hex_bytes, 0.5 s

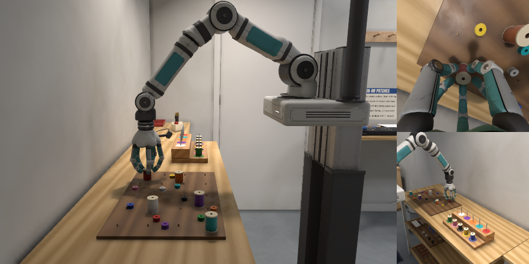R -191 339 1102, 0 100 0, -32 0 -95, 39, tips 0 -28 147, 25 -8 147, 16 22 147, -16 21 147, -25 -8 147. Base. Camera 396, 0 18 98, 100 -1 0

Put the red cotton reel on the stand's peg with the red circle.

8037FF823800800800EB48008867FD7CE8107F97E27C77FF8287D27FA82C80C7FA800800800
